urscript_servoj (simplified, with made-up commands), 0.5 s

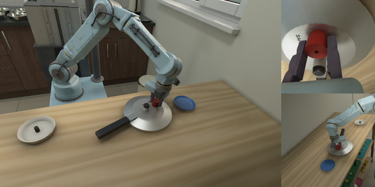R joints -63 36 -28 86 -3 75 67, 452 392 53, 0 0 -100, 84 54 -1, 32. Torso joints 358. Camera 880 90 509, -70 34 -63, 35 93 10
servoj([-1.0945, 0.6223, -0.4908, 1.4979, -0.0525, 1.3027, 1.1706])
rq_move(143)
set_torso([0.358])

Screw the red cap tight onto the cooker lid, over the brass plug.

servoj([-1.2888, 0.6961, -0.8512, 1.5526, 0.1594, 1.3678, 2.1213])
rq_move(253)
